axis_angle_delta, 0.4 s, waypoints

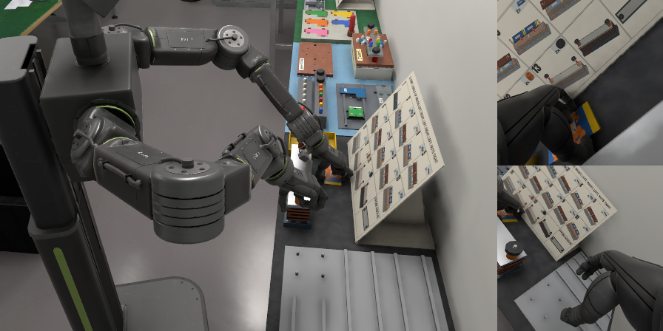R 441 -229 189, 0 0 -100, 100 -5 0, 55, tips 12 5 104, 20 73 106, 5 73 105, -9 34 55, -18 33 50. L 626 46 -6, 0 0 -100, -95 31 0, 27, tips 13 -12 91, 13 -67 91, 5 -37 60, -8 -34 53, -18 -33 48. Base. Camera 205 -932 899, 14 76 -63, 98 -18 -1

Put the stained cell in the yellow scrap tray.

right position: 0.0 0.0 0.0; gripper: 5.6; thumb: 0.0 0.0 0.0; index: 0.1 0.0 0.0; middle: 0.0 0.0 0.0; little: 0.0 0.0 0.0
left position: 0.0 0.1 2.0; rotation: 0.67 0.68 -0.28 0.1; gripper: 1.2; thumb: 0.1 -1.3 -0.3; index: 0.2 1.3 -0.4; middle: 0.0 0.0 -0.4; ring: 0.0 0.0 -0.2; little: 0.0 0.0 -0.2
base: 0.0 0.0 0.0
